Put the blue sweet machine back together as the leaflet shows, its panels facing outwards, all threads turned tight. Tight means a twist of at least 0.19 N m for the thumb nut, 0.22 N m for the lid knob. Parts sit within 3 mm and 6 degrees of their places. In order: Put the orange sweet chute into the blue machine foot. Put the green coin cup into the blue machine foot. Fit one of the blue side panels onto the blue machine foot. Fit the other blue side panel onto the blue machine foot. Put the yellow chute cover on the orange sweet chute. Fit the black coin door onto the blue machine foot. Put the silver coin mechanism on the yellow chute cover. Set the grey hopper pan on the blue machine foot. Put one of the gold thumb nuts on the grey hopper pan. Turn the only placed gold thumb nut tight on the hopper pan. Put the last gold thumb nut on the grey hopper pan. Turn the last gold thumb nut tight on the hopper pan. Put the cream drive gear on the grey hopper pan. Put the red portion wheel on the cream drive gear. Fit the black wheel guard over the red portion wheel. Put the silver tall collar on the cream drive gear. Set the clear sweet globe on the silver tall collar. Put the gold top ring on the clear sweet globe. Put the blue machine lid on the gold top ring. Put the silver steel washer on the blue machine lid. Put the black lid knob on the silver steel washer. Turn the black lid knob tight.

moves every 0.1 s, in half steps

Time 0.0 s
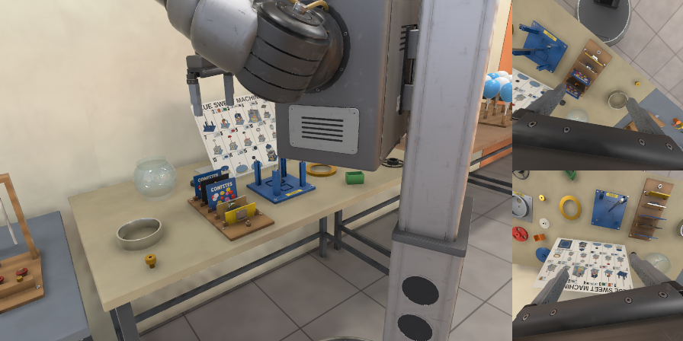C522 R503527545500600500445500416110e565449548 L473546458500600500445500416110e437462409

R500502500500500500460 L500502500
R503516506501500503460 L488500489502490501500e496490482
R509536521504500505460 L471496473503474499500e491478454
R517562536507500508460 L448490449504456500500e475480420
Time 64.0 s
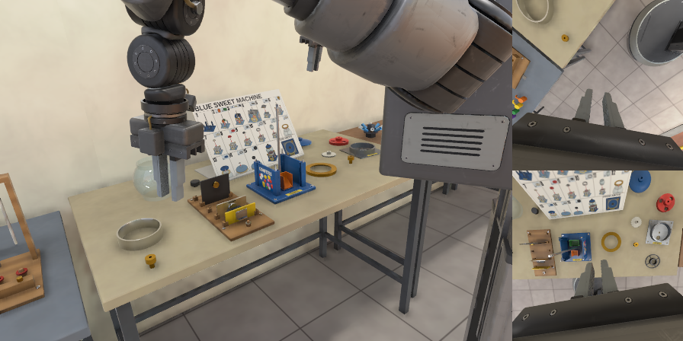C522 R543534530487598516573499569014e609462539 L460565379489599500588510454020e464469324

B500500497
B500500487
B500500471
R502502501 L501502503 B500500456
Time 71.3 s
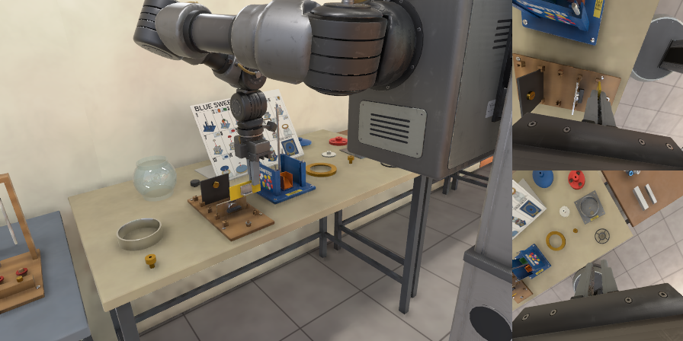C522 R619534536496598521597499523014e681462511 L495599468501600500555500417003e457497433

L589436550e570454560
L595448556e579462565
L596464563e585476566
L594474571e587488563
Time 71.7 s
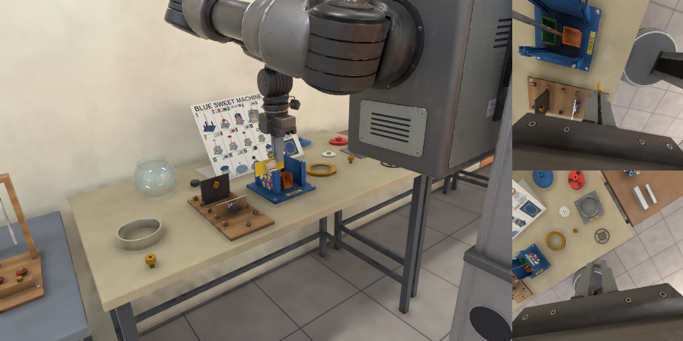C522 R619534536496598521597499523014e681462511 L513587479500600500556500417003e472489445

L585482578e591492558
L574486583e588500552
L553498579500502500500e577510544
L535514566e565516535
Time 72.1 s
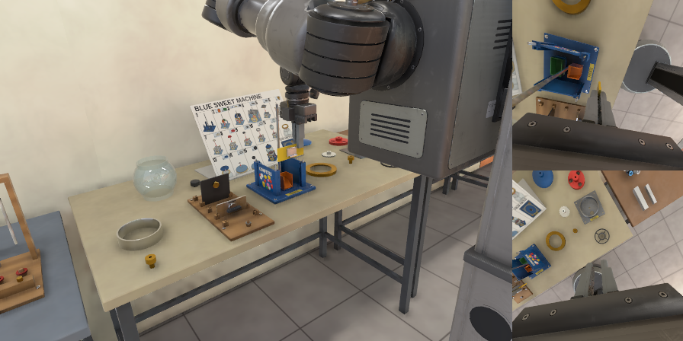C522 R619534536496598521597499523014e681462511 L528584494500600499555499417003e489489455

L517528552e549522527
L506534540e529528518
L501526523e515522510
L499514511
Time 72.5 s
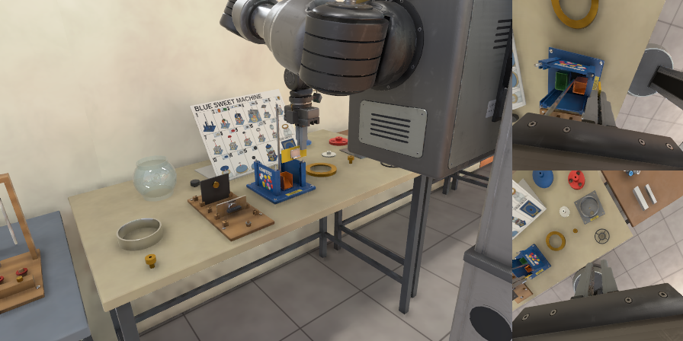C522 R619534536496598521597499523014e681462511 L531590503500600499555499416003e496494459

L501504503
hold
hold
hold
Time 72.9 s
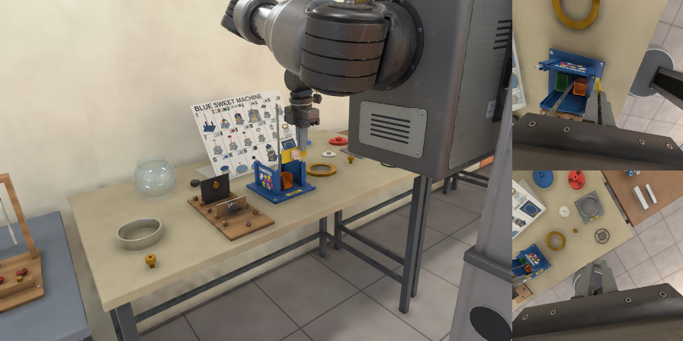C522 R619534536496598521597499523014e681462511 L531590503500600499555499416003e497494459

hold
L489508503499502502500
L482516508497502505500
L482522508
L486522506498500504500
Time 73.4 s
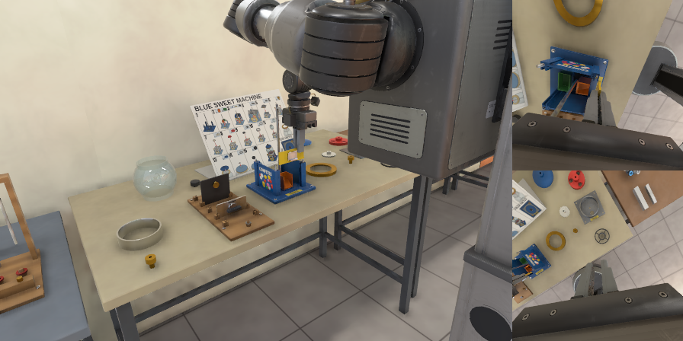C522 R619534536496598521597499523014e681462511 L528592504498600498554499416003e498496460

L492520502
L497516501
L500512500
L499510502
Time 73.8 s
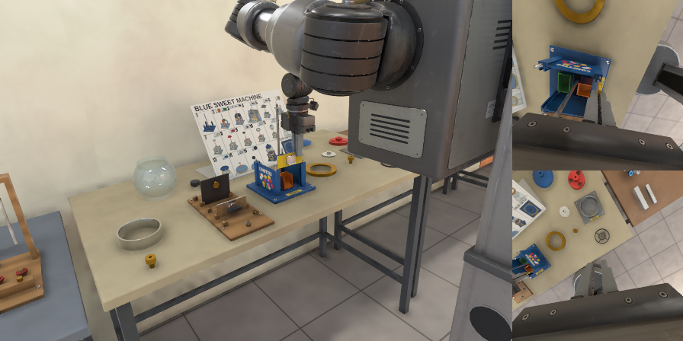C522 R619534536496598521597499523014e681462511 L527595505498600498554499416003e499498461

L498508504
L499506506
L502506505
L504504502
